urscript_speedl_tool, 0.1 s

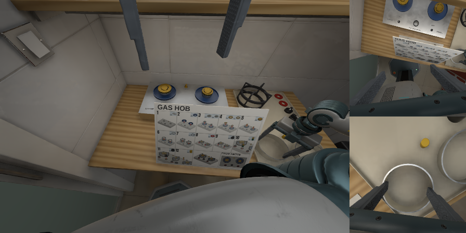R 483 550 228, 0 100 0, 65 0 -76, 110. L 18 92 199, 1 100 0, 96 -1 27, 128. Base. Camera 587, 0 80 60, 100 0 0

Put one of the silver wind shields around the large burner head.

speedl(in_tool([0.109, -0.132, -0.106, 0.00, 0.00, 0.00]), a=5) # right
rq_move(32) # right
speedl(in_tool([0.000, 0.000, 0.000, 0.00, 0.00, 0.00]), a=5) # left
rq_move(0) # left
set_base([0.000, 0.000, 0.00])
